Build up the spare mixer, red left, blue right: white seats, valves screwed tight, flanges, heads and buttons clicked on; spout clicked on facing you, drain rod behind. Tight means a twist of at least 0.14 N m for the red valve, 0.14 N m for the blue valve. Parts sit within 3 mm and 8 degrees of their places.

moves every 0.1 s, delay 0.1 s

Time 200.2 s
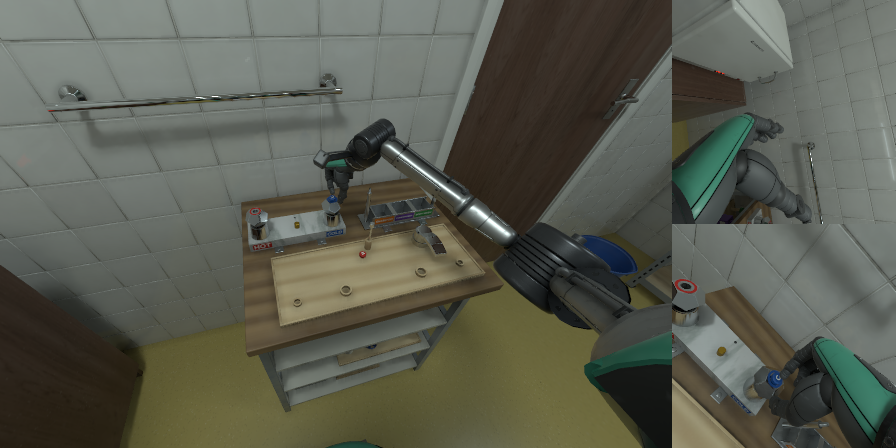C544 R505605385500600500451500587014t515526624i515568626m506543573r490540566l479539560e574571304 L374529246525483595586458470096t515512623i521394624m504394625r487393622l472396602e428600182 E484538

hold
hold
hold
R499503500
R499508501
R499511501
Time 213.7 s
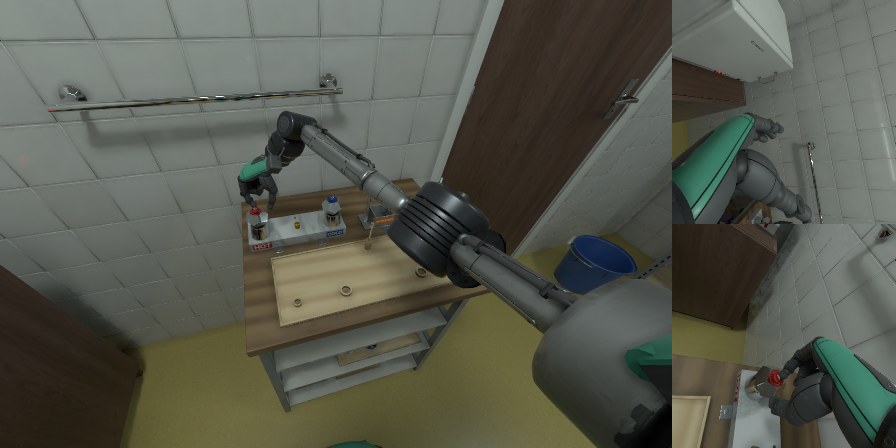C544 R459605375501600499401501516015t515526624i515568626m506543574r490540566l479539560e534559309 L374529246525483595586458470096t515512623i521394624m504394625r487393622l472396602e428600182 E484538

hold
R500501500
R500504501
R500508501
R500510500
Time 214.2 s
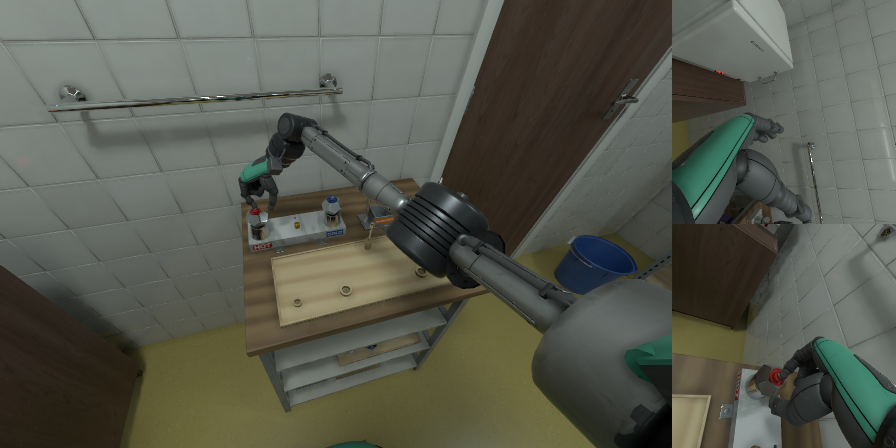C544 R458606375501600499401501516014t515526624i515567625m506543574r490540566l479539560e533559309 L374529246525483595586458470096t515512623i521394624m504394625r487393622l472396602e428600182 E484538

R501513500
R502517500
R502519500
R503521500
R504522500i499504502
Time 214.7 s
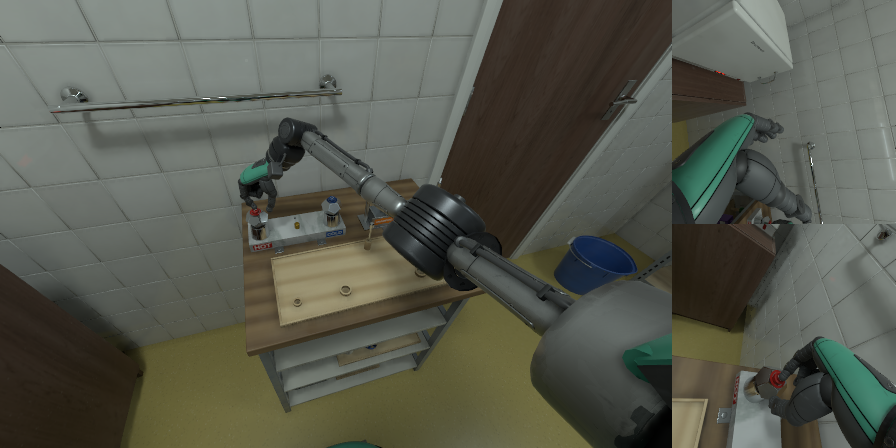C543 R457607376498600501401498516012t515526624i515564624m506543574r490540566l479539560e533560310 L374530246525482595586459470096t515512623i521394624m504394625r487393622l472396602e428600183 E484538

R504523500i499506502
R505524500
R505525500i499508503
Ri499509503
Ri499510503
R505526500i499511503
Ri499512504
Ri499513504
Ri499514504
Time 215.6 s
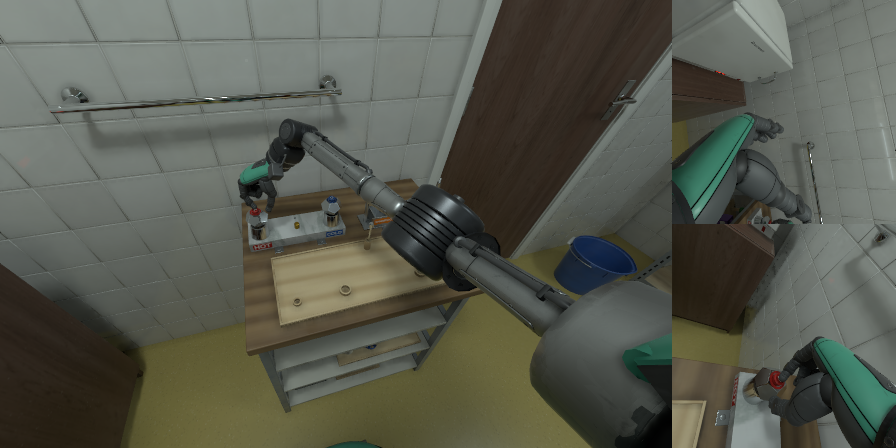C543 R457607377497600501401497516012t515526624i516563624m506543574r490540566l479539560e532560310 L374529246525482595586459470096t515512623i521394624m504394625r487393622l472396602e428600183 E484538

Ri499515503
Ri498516503
Ri498517502
R505523499
R505513499i498518502
R503502500i499517502
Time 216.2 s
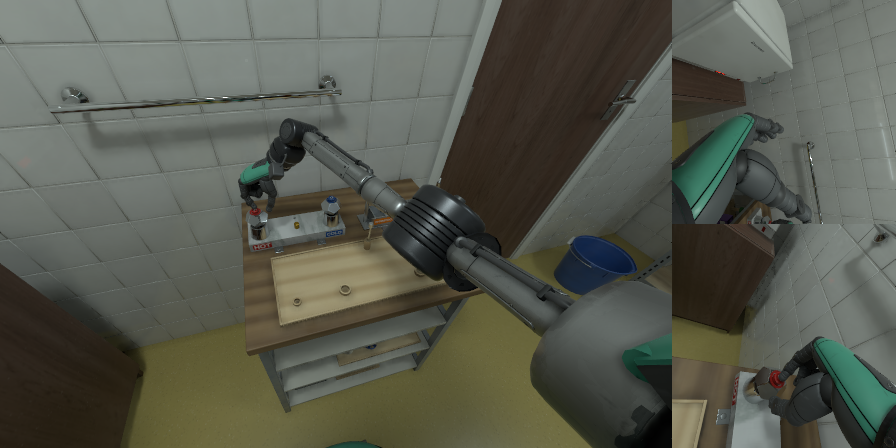C543 R458607377497600501401497516014t515526624i515566625m506543575r490540566l479539560e533560310 L374529246525482595586459470096t515512623i521394624m504394625r487393622l472396602e428600183 E484538

R501493500i499515502
R499485500
R500479499i500493499
R501480498i501487498
R501486499i501488498
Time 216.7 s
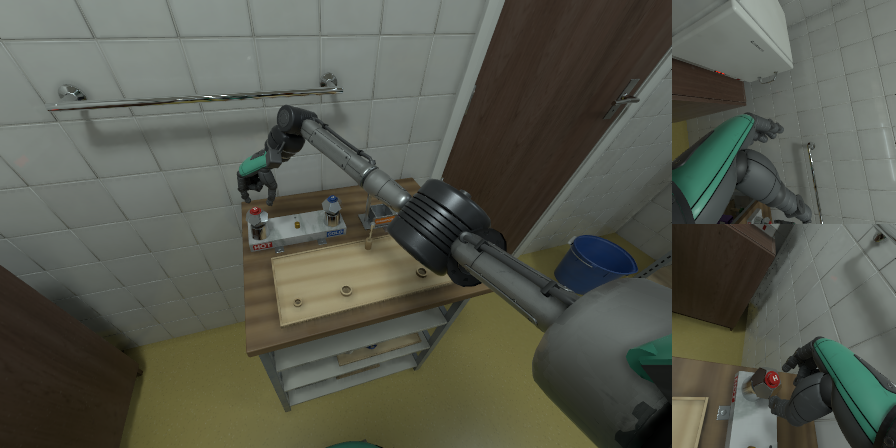C544 R459601375501600499401501516020t515526624i514580627m506543574r490540566l479539560e535558310 L374529246525483595586458470096t515512623i521394624m504394625r487393622l472396602e428599182 E484538

R500491501
hold
hold
R500500499i500499500
hold
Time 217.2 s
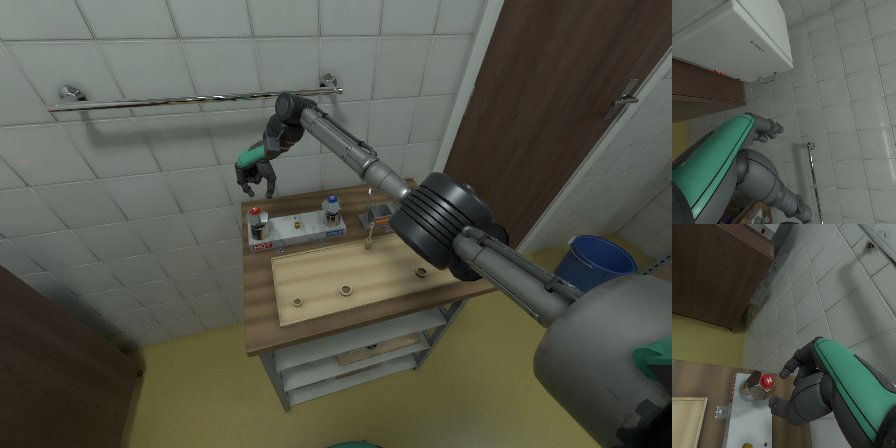C544 R459597375501600499401501516015t515526624i515568625m506543574r490540566l479539560e534556310 L374529246525483595586458470096t515512623i521394624m504394625r487393622l472396602e428600182 E484538

hold
hold
hold
R500501500
hold
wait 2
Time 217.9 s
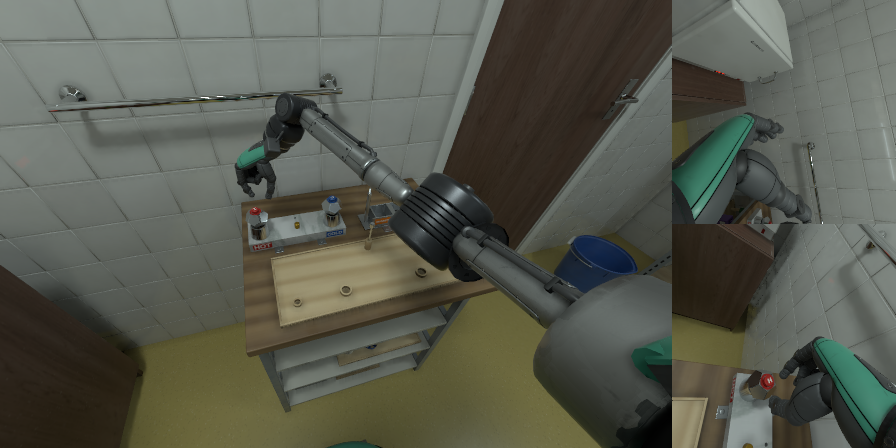C544 R459597375501600499401501516014t515526624i515568625m506543574r490540566l479539560e534556310 L374529246525483595586458470096t515512623i521394624m504394625r487393622l472396602e428600182 E484538

Rt500498501i500503501m500500502
Rt499489502i500514502m499501515
Rt500475501i504527501m498518537
Rt500468498i505530498m499548545
Rt501473496i504522496m499558532
Rt500485497i505512497m502539511
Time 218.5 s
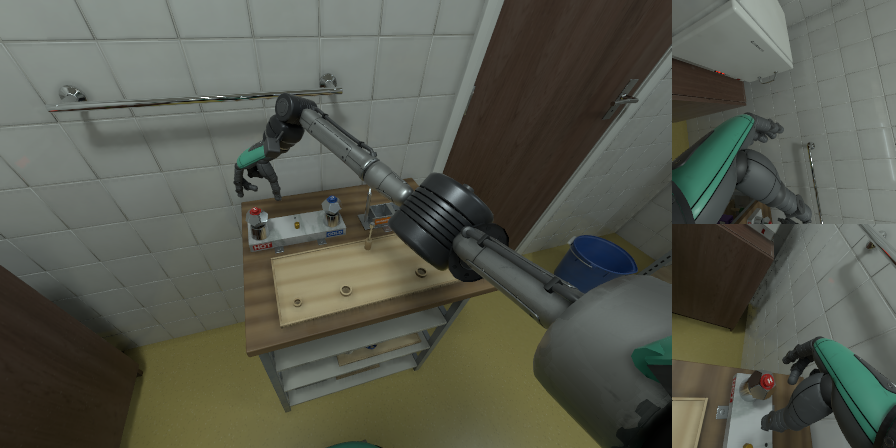C544 R459597375501600499401501516084t515494624i520601625m505586624r490540566l479539560e534556310 L374529246525483595586458470096t515512623i521394624m504394625r487393622l472396602e428600182 E484538

R500500500i504505499m502521501
hold
hold
R516502500500501501500t500505502i500498501m500499500
R534505500501503502500t500512502i500493502m500493500
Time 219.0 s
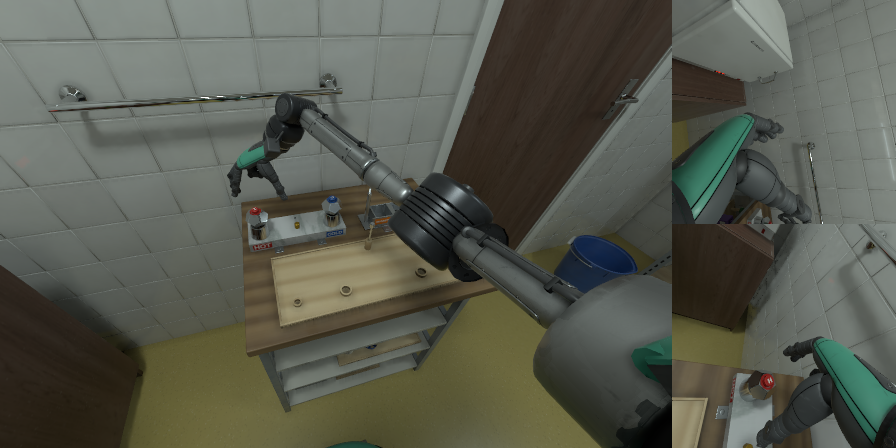C544 R461597375501600499401501517096t515489623i524606624m506606625r490540566l479539560e538558311 L374530246525483595586458470096t515512623i521394624m504394625r487393622l472396602e428600182 E484538

R548508500501504503500t500515501i500488501m500488500
R554508499501504503500t500511500i500488500m500488500
R556509499500504503500i500490499m500488500e553519491
R555509499500505503500i500496500m500495500
R555509499500505503500t500502498i500495500m500495500
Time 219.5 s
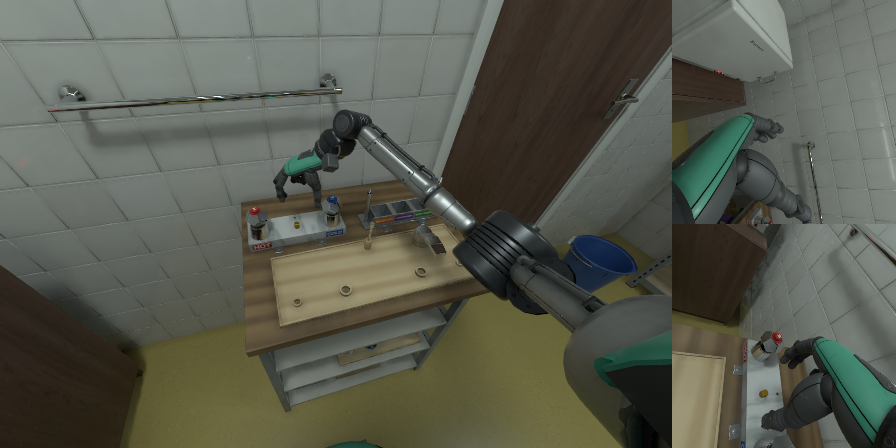C544 R489602375495600502403495525070t515504625i523589625m506589625r490540566l479539560e565571306 L374529246525483595586458470096t515512623i521394624m504394625r487393622l472396602e428600182 E484538

R555509499501504503500t500498500
R556509500501504503500t500504500i500494500m500494499r500500498l500501498
R556509500500504503500t501500500i500499500m500500499r499500500l500501500
R555509499500505503500t500505500i500499500m500499500
R555509499501505503500t500501500i500501500m500501501r500500501l500500501
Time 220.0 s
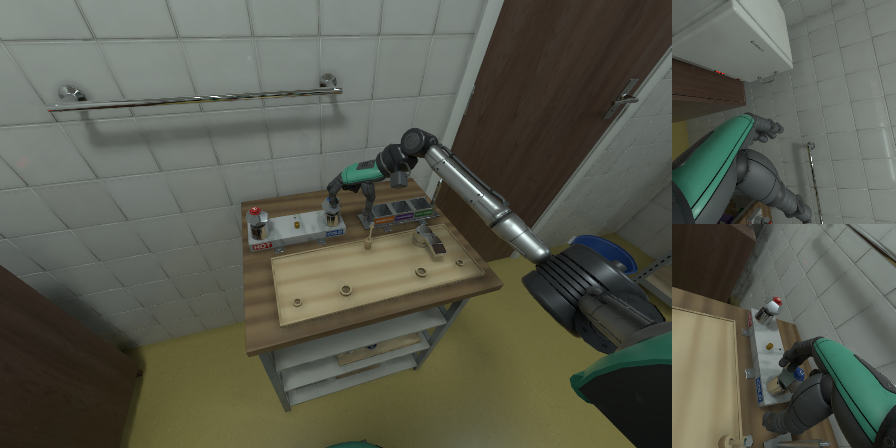C544 R516606374490599504406489532064t515506625i523585625m506586625r490540565l479539559e583575298 L374529246525483595586458470096t515512623i521394624m504394625r487393622l472396602e428600182 E484538

R555508500501504503500t500502500i500499500m500498500
R555508500500504503500i500501500m500500501
R555509499500505502500m500501500
R555509499501505502500m500501500
R554509499501504503500
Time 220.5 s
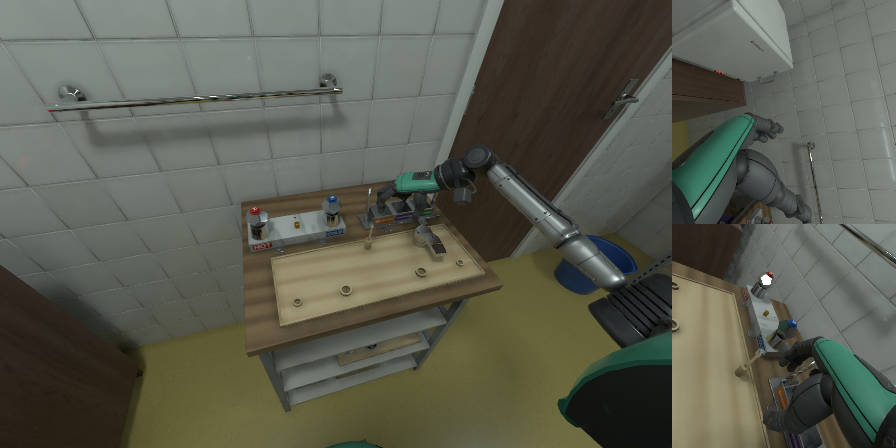C544 R549611374484598508410483541062t515508625i523585625m506586625r490540566l479539560e602574284 L374529246525483595586458470096t515512623i521394624m504394625r487393622l472396602e428600182 E484538

R551509499501504503500e516493486
R541507500500503502500
R530504500500502501500
R515502500
R504501500500501500500
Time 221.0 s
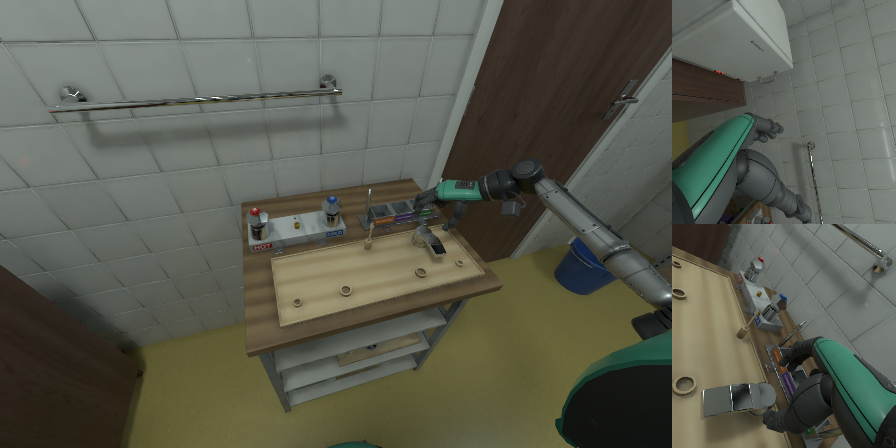C544 R568614374481598510413479545062t515508625i523586625m506586625r490540566l479539560e607572279 L374530246525483595586458470096t515512623i521394624m504394625r487393622l472396602e428600182 E484538

hold
hold
hold
hold
R499508501
R497517501
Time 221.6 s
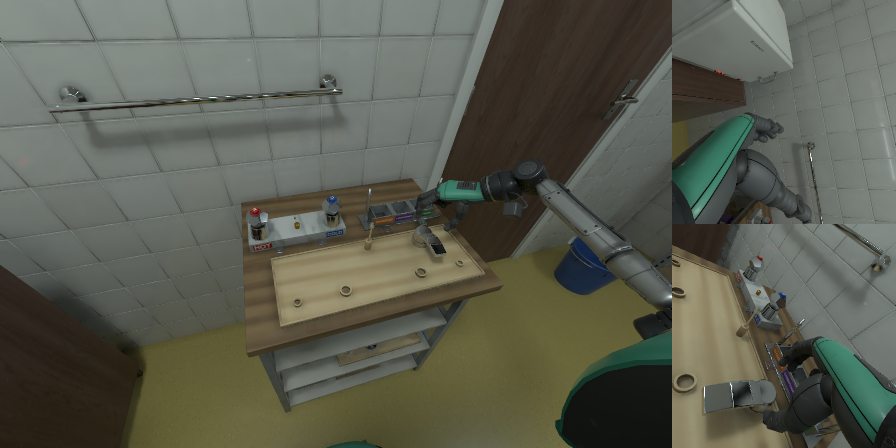C544 R568615374481598510413479545062t515508625i523586625m506586625r490540566l479539560e607572279 L374530246525483595586458470096t515512623i521394624m504394625r487393622l472396602e428600182 E484538

R496523502
R496524502
R496521502
R497516502
R498510501
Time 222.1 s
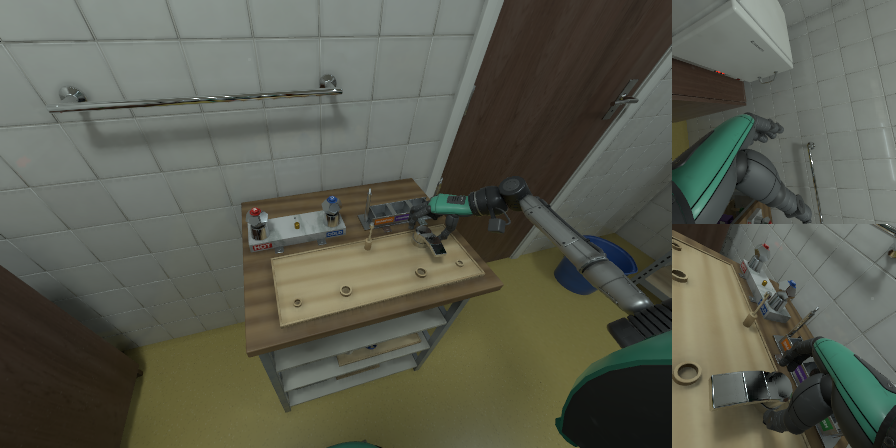C544 R566627375481598509413479545062t515508625i523586625m506586625r490540566l479539560e602577280 L374530246525483595586458470096t515512623i521394624m504394625r487393622l472396602e428600182 E484538

R498507500
R499504500
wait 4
R500499500
hold
hold
R501499500
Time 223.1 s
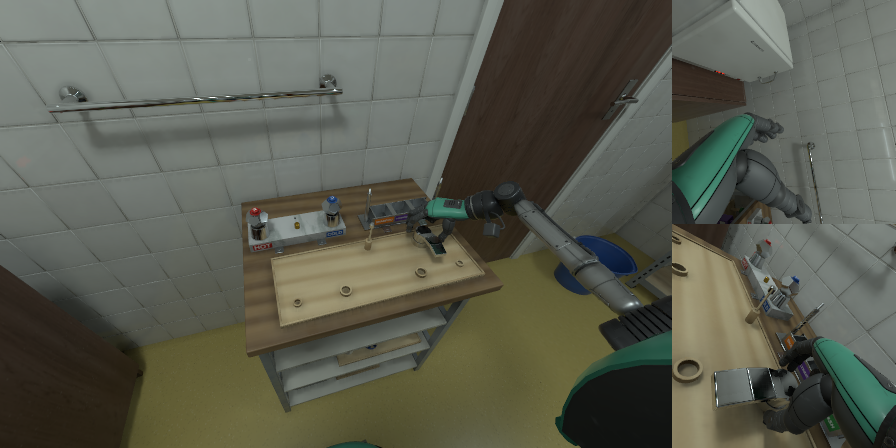C544 R565629375481598510413479545062t515508625i523586625m506586625r490540566l479539560e602578280 L374530246525483595586458470096t515512623i521394624m504394625r487393622l472396602e428600182 E484538

hold
hold
Rt500504500i500495500m500495500
hold
Rt500504500i500495500m500495500
Rt500504500i500495500m500495500
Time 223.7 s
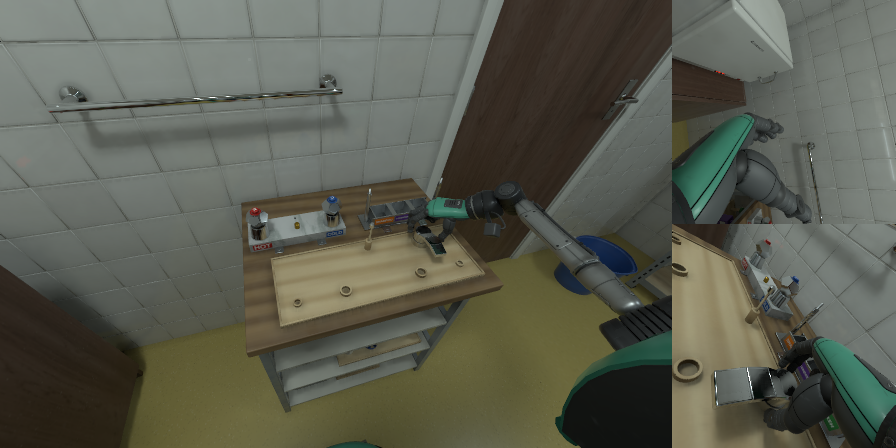C544 R566629375481598510413479545055t515511625i523581625m506582625r490540566l479539560e602578280 L374530246525483595586458470096t515512623i521394624m504394625r487393622l472396602e428600182 E484538

Rt500504500i500495500m500495500
Rt500504500i500495500m500495500
Rt500504500i500495500m500495500
Rt500504500i500495500m500495500
Rt499504500i500495500m500498500
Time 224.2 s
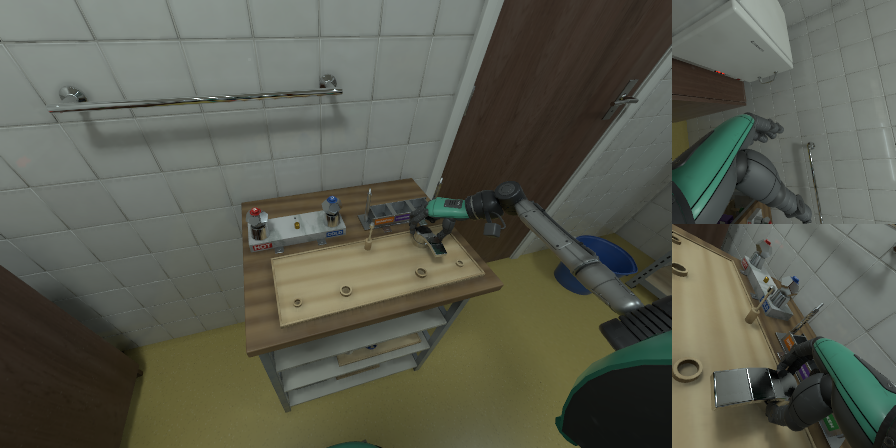C544 R566628375481598510413479545042t515517625i524574626m506574626r490540566l479539560e602578280 L374530246525483595586458470096t515512623i521394624m504394625r487393622l472396602e428600182 E484538

Rt500507499i500498499m500497499
Rt501519496i499493498m500492497r500500497l500500498
Rt503530492i499487497m500487495l501500497
Rt503531491i498485497m499485495r500500497
Rt502531491i498483496m499484495r500500497l501501497
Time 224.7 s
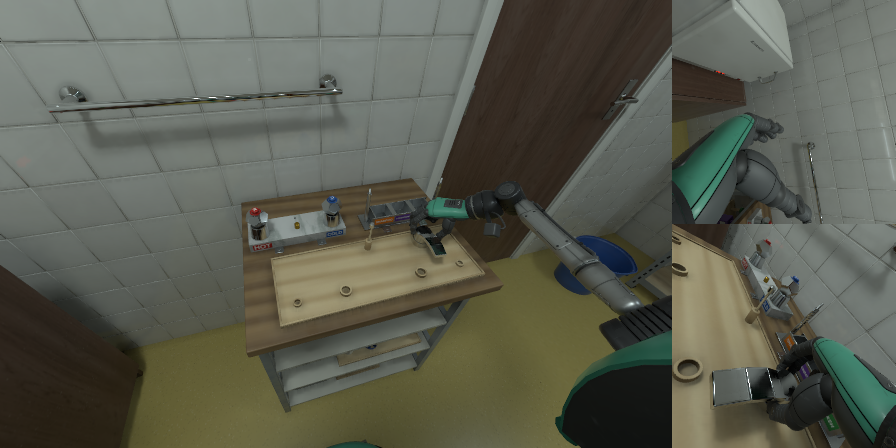C544 R566629375481598510413479545038t516520624i524573625m506573625r490540563l479539557e602578280 L374530246525483595586458470096t515512623i521394624m504394625r487393622l472396602e428600182 E484538

Rr500500497
Rr500500497l500500498
R500500500r500500497l500500498
R501492499
R504478498r500501498l500501498
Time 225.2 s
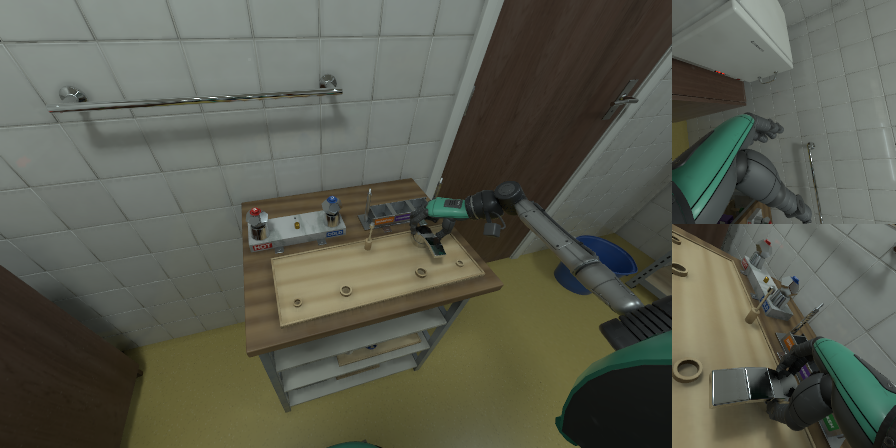C544 R566628375481598509413479545038t515519625i524572625m505572625r490540559l479540553e602577280 L374530246525483595586458470096t515512623i521394624m504394625r487393622l472396602e428600182 E484538

R504462497
R501452495
R487456497500499500500t502532490r500501499l500501499e510484501
R467469501
R452482504500498500500
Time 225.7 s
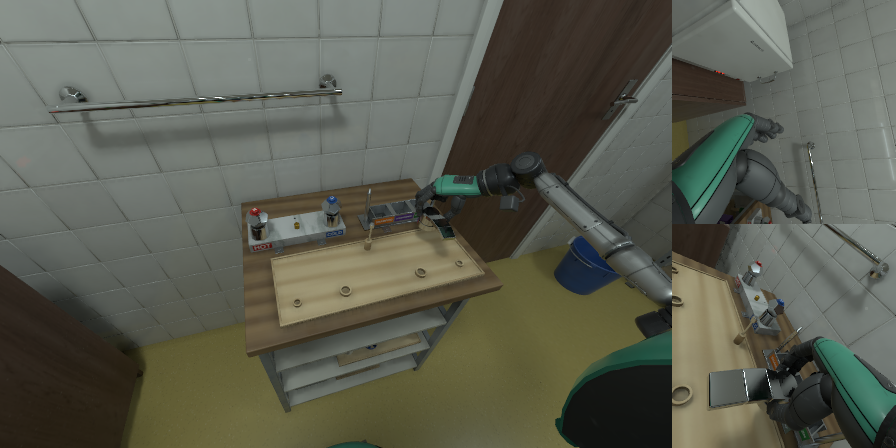C543 R560608374481598510413479545037t515519625i524572625m505572625r490541557l478542552e607571280 L374530246525483595586459470096t515512623i521394624m504394625r487393622l472396602e428600182 E484538

R447488506500498500500r499501499l500500499
R447489506500498500500
R448490505500498500500
R448490504500498500500
R447490504
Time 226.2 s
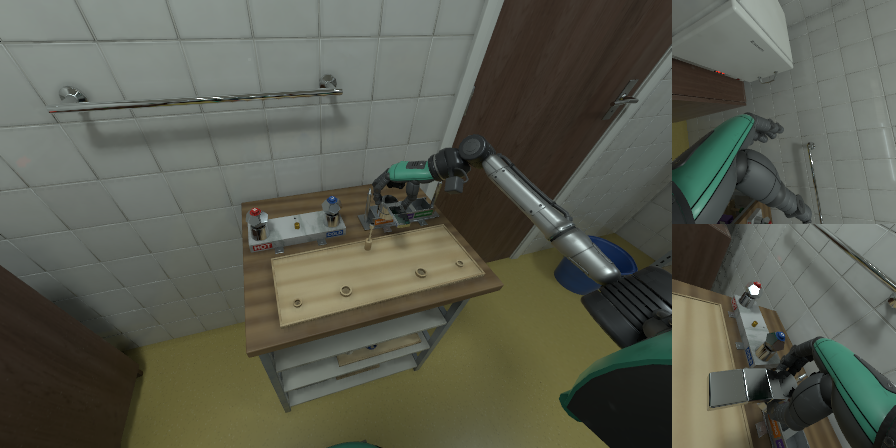C544 R532603377482598509411480541037t515519625i524572625m505572625r490542556l478542551e595574290 L374530246525483595586458470096t515512623i521394624m504394625r487393622l472396602e428600182 E484538

R447490505500498500500
R448490505
R448490505500498501500
R448490504
R448490504501499500500
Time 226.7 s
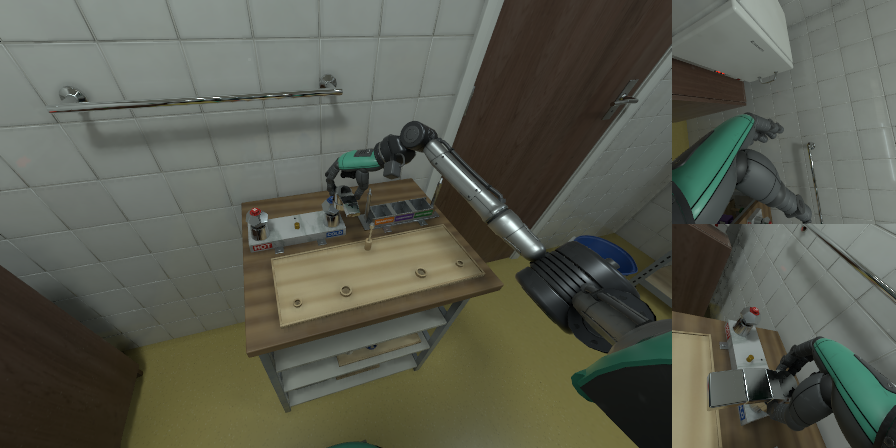C544 R503598380481598508410479539037t515519625i524572625m505572625r490542556l478542551e578574301 L374530246525483595586458470096t515512623i521394624m504394625r487393622l472396602e428600182 E484538

R448490505501498500500
R450498505
R456512504500499500500
R469528502500499500500
R486540501
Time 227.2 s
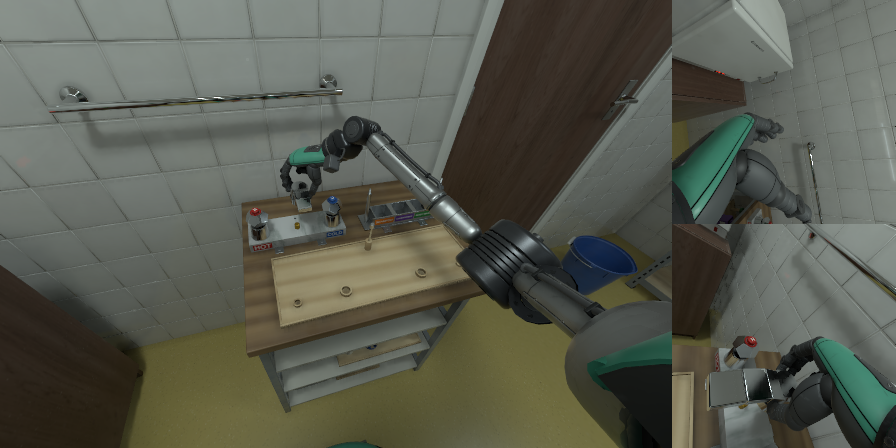C544 R479602383481598507409480536037t515519625i524572625m505572625r490542556l478542551e559572306 L374530246525483595586458470096t515512623i521394624m504394625r487393622l472396602e428600182 E484538

R498542500
R501534500
R501521500
R501508500
R501501499
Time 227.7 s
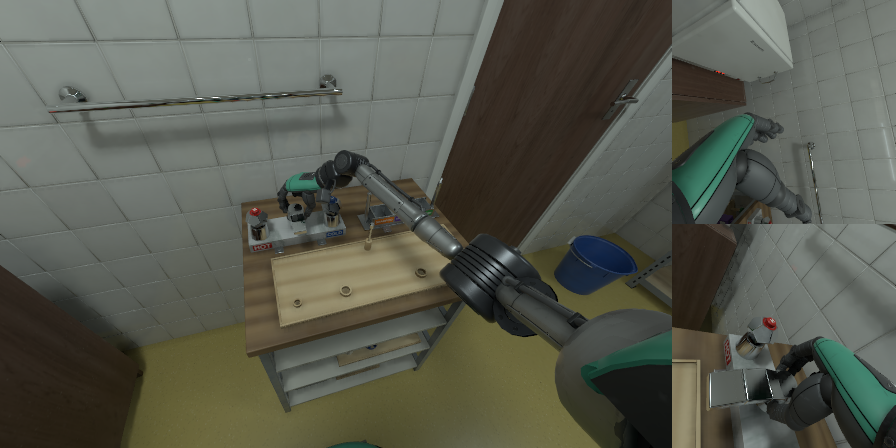C544 R478617383481598508409479536037t515519625i524572625m505572625r490542556l478542551e556577304 L374530246525483595586458470096t515512623i521394624m504394625r487393622l472396602e428600182 E484538

hold
hold
R500501501496500500500
R500502501493500500500
R500501500494500500500
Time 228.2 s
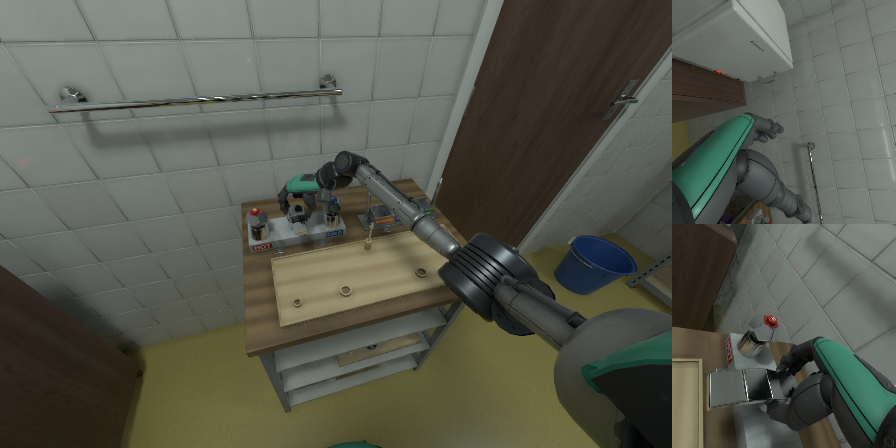C544 R478619383481598503409481537037t515519625i524572625m505572625r490542556l478542551e554576305 L374530246525483595586458470096t515512623i521394624m504394625r487393622l472396602e428600182 E484538

hold
hold
hold
R500499500500499500500
R499499500500498500500m501486496r500501499
R499500500500498500500
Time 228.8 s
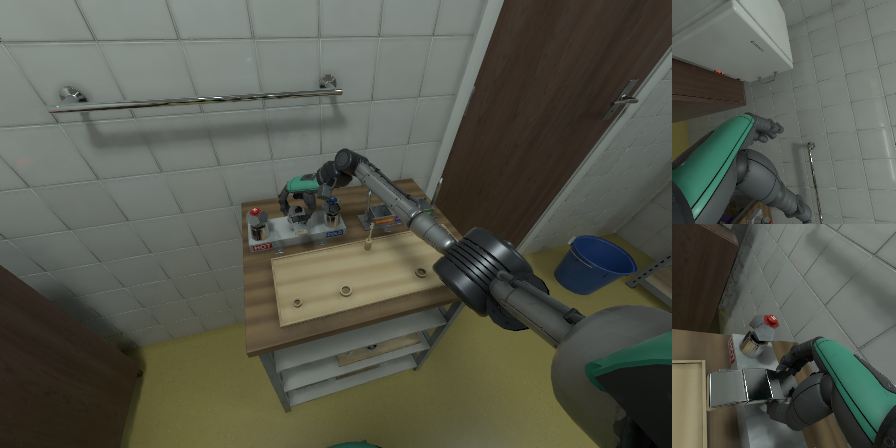C544 R478619383481598500408482536037t515519625i524572625m506572625r490543556l478542551e553575305 L374530246525483595586458470096t515512623i521394624m504394625r487393622l472396602e428600182 E484538

R500500500
R501501500
R500502500
R500503500
R500503500
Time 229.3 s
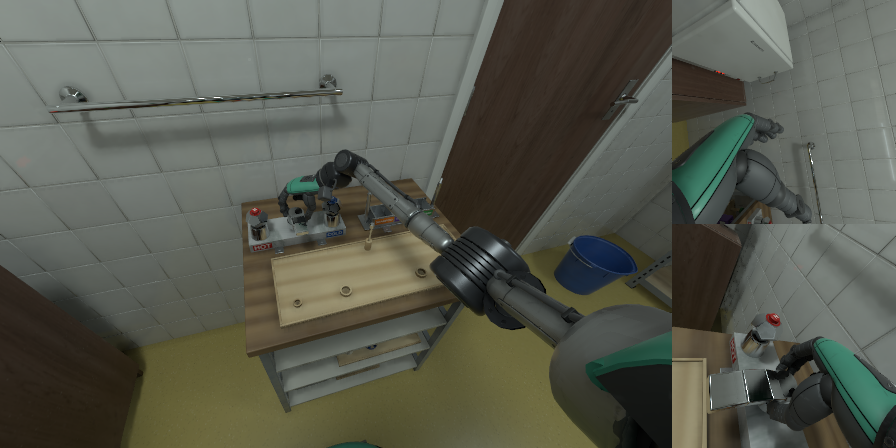C544 R478620383481598500408482535038t515519624i524572625m507572625r490543556l478542551e552574305 L374530246525483595586458470096t515512623i521394624m504394625r487393622l472396602e428600182 E484538

R500504500
R500504500
R500503499
R500503499
R500503500
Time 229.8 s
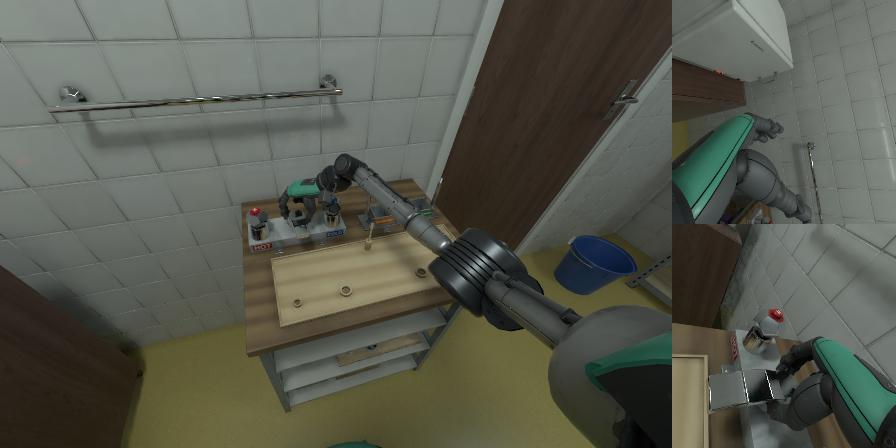C544 R478623383481598500408482535038t515519624i524572625m507572625r490543556l478542551e551575305 L374530246525483595586458470096t515512623i521394624m504394625r487393622l472396602e428600182 E484538

R500504500
R500502500
Rt504532490
hold
hold
R500499500
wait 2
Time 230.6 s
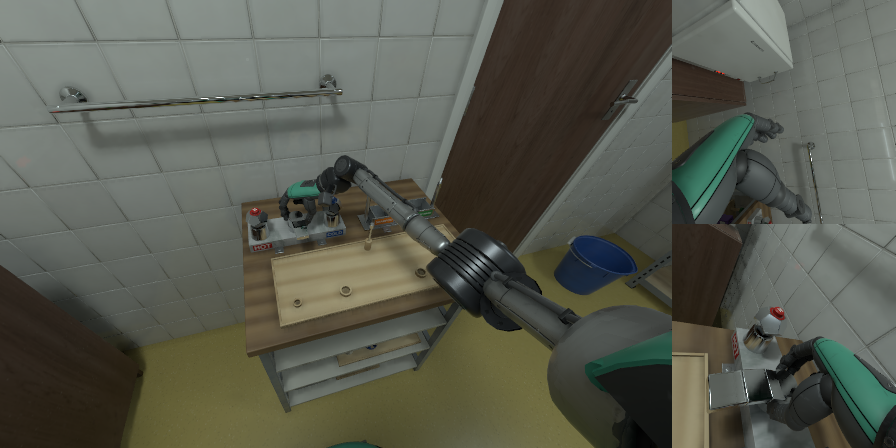C544 R478623383481598500408482535038t515519624i524572625m507572625r490543556l478542551e551575305 L374530246525483595586458470096t515512623i521394624m504394625r487393622l472396602e428600182 E484538

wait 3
R500502499t505540485i497480494m499482494
R500506499t505542484i497479494m499481493
R500510500
R500515500
R500518500
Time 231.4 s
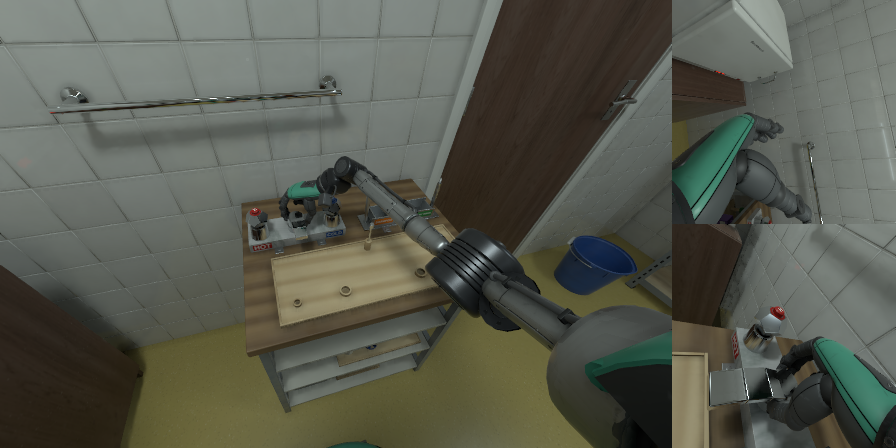C543 R477624384480598501408481535037t516520624i524572625m506572625r490543556l478542551e550575306 L374530246525482595586459470096t515512623i521394624m504394625r487393622l472396602e428600183 E484538

R500520500t504541484i498479494m499480493
R500521500
R500522499
hold
R499522500
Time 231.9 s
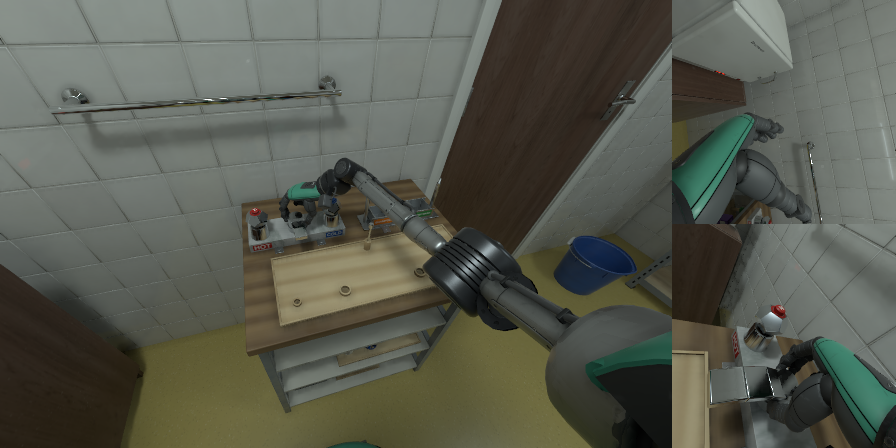C543 R477625384480598501408481535037t516520624i525571625m506572624r490543556l478542551e549575306 L374530246525482595586459470096t515512623i521394624m504394625r487393622l472396602e428600183 E484538

hold
hold
R499522499
R499523499
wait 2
R499502501t501522495i498489498m500490497
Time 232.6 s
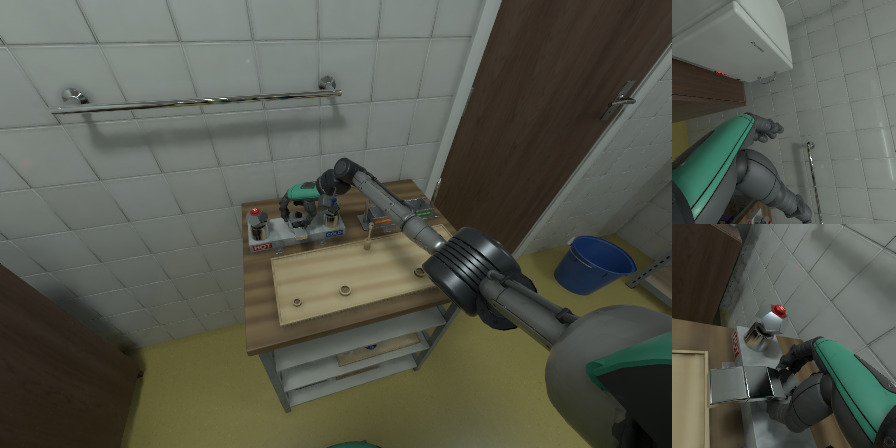C543 R477625384480598501408481535036t516520624i525571625m506572624r490543556l478542551e548575307 L374530246525482595586459470096t515512623i521394624m504394625r487393622l472396602e428600184 E484538

R499501500t501500500i500499500m500499500
Rt500499500i500501500m500500499
R500501498t500500499i500502500m500502500
R501493498t500500499i500503500m500503500
R501485499t500499500i500503500m500503500
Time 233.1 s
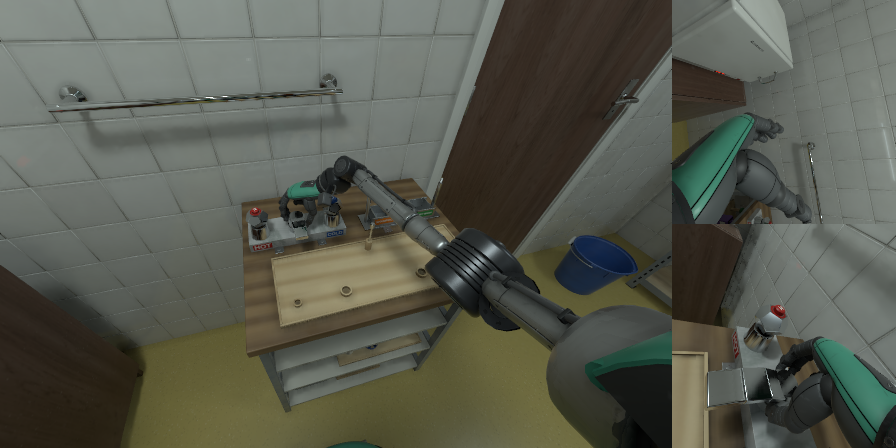C544 R478624383481598500408483535042t516516623i525573625m506573624r490543556l478542551e551575305 L374530246525483595586458470096t515512623i521394624m504394625r487393622l472396602e428600182 E484538

R502479500t500493500i500508500m500509500r500498504l500499503
R503478500t499490501i499511500m500512501
R503479500m500508501r500498507l501498506
R502483500t499497501l501499503
R501488500500499500500t500501500r500500504
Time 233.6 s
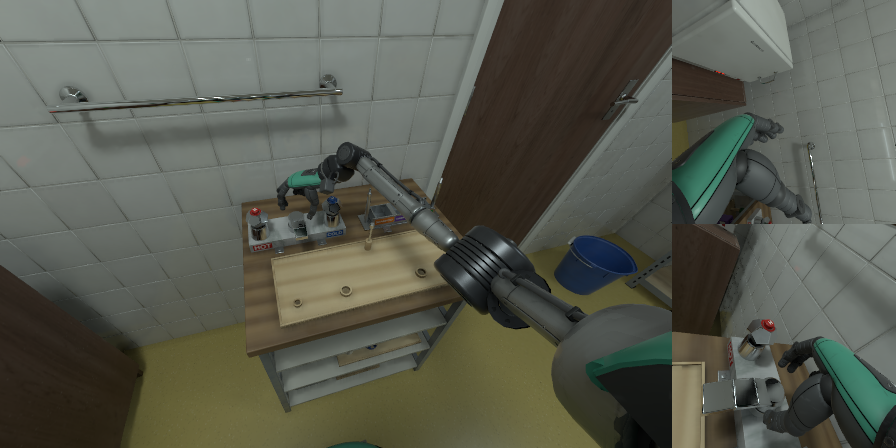C544 R479613383481598500408482535064t515506624i524585625m506585625r490540562l478540555e554574306 L374530246525483595586458470096t515512623i521394624m504394625r487393622l472396602e428600182 E484538

R501492500r500500502l500500502
Rr500500502
Rr500500502
R500500500l501500502
hold
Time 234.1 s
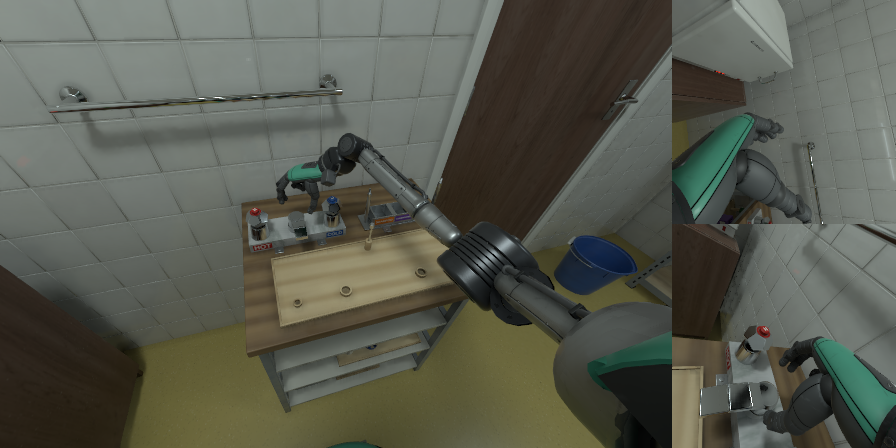C544 R479610383481598500408482535062t515508624i524585625m506585625r490540566l479539559e554573306 L374530246525483595586458470096t515512623i521394624m504394625r487393622l472396602e428600182 E484538

hold
Rt500498501i499503501m500495498
Rt500492501i497510501m499481490
Rt500485500i494516499m499463470
Rt500483498i493515497m500466456
Rm501481463
Rm501495485
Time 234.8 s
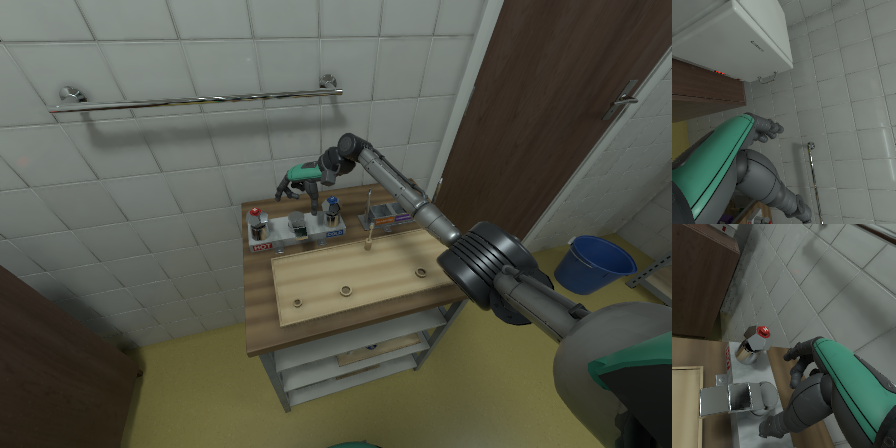C544 R479611383481598500408482535068t515491624i517603624m505545586r490540566l479540559e554573306 L374530246525483595586458470096t515512623i521394624m504394625r487393622l472396602e428600182 E484538

Rm501499494
Rm500500497
hold
hold
hold
R509499497500504499500t500506502i499495502
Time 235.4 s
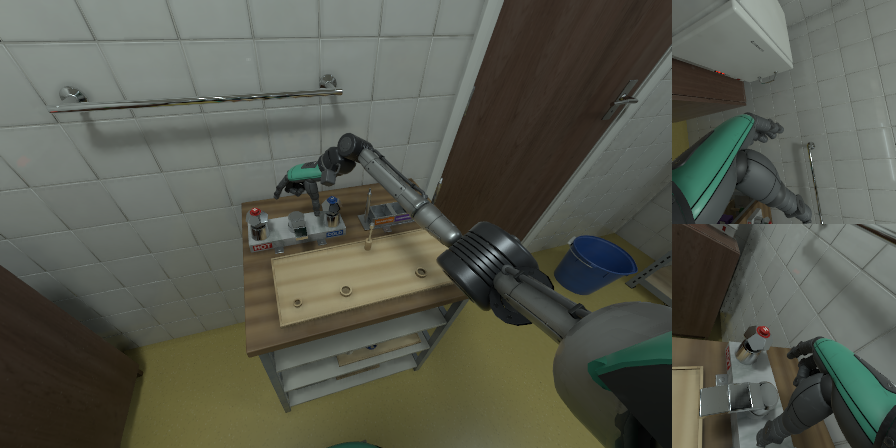C544 R479611383481598500408482535071t515488623i516605623m506543575r490540566l479540559e554573306 L374530246525483595586458470096t515512623i521394624m504394625r487393622l472396602e428600182 E484538

R518498495499508498500t500512501i499486502
R522497493499510498500t500515501i500482502
R522497493499510498500t500511500
R522498493499510498500t500510500i500490500
R522498494499511498500t500512500i500490500
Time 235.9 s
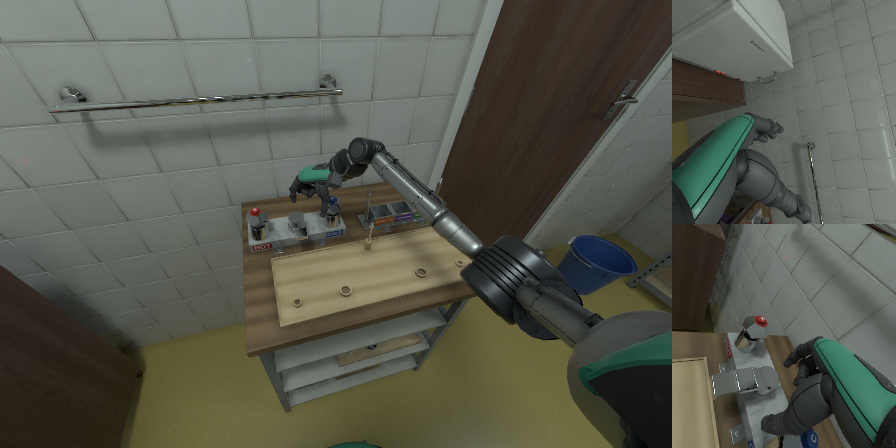C544 R489609380484599502414486549046t515504625i515587626m506543575r490540566l479540559e567578302 L374530246525483595586458470096t515512623i521394624m504394625r487393622l472396602e428600182 E484538

R522498494499511497500t500512500i500490500
R522497494499510497500t500510500i500489500
R522497493498510497500t500509500
R522498493498510498500t500509500i500494500e521498493
R522498494499510498500t500502499i500494499m500500499
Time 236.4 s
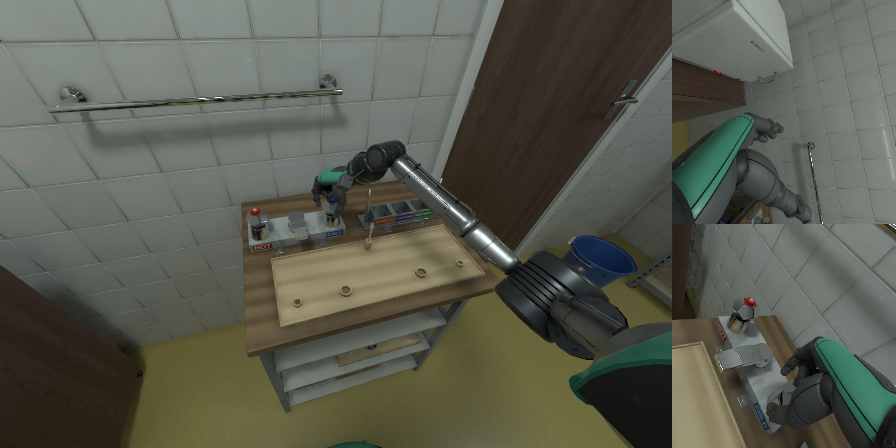C544 R501608376489599502425491565022t515520625i515572626m506543575r490540566l479540559e579579297 L374530246525483595586458470096t515512623i521394624m504394625r487393622l472396602e428600182 E484538

R523498494499510497500t501515496i502480495m500500497r500500498l500500498
R522498493499510497500t500501500i500498500m500501500r500499500l500499500
R522498493498510497500t501512497i501490497m500500499r500500499l500500499
R522497494498511498500t500496502i499509502m500500502r500500501l500500501
R523498494499511498500m500500501
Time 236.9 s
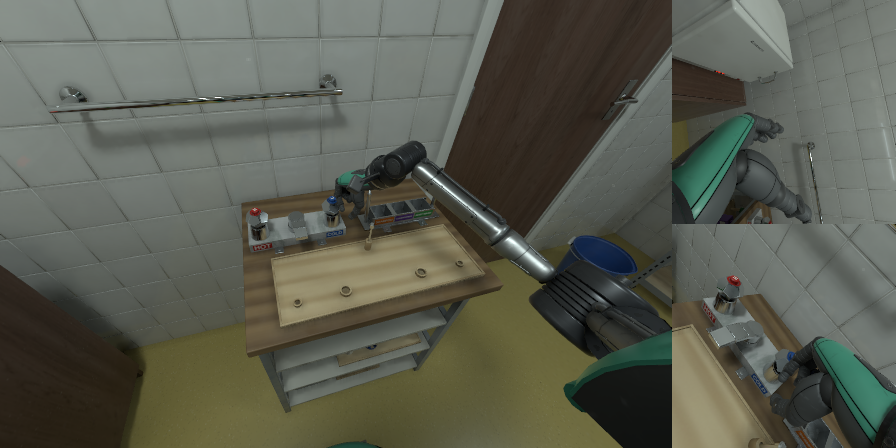C544 R514607373495600502439495579004t516532623i516559623m506543573r490540565l479539558e588578293 L374530246525483595586458470096t515512623i521394624m504394625r487393622l472396602e428600182 E484538

R522498494499510497500i499508502
R522497494499510497500
R520498494499509497500
R517499495499508498500
R510499497
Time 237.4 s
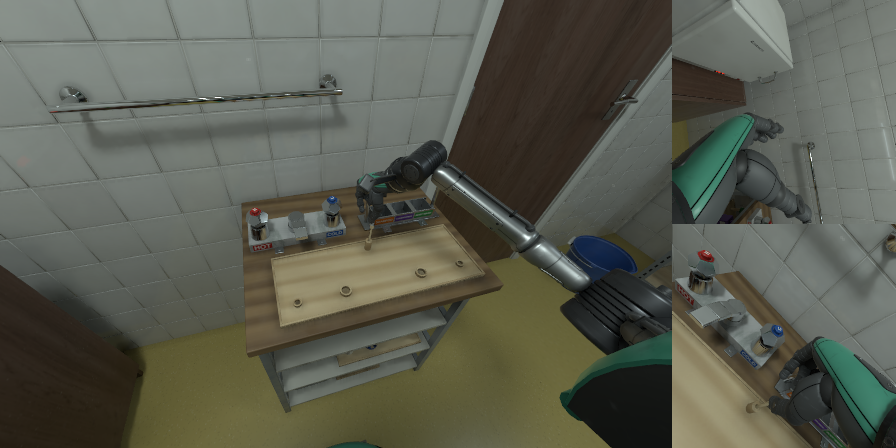C544 R525606369499600501454499589014t515526625i515567625m506544574r490540566l478539559e595576288 L374530246525483595586458470096t515512623i521394624m504394625r487393622l472396602e428600182 E484538

hold
hold
hold
hold
R500505500
R501510501
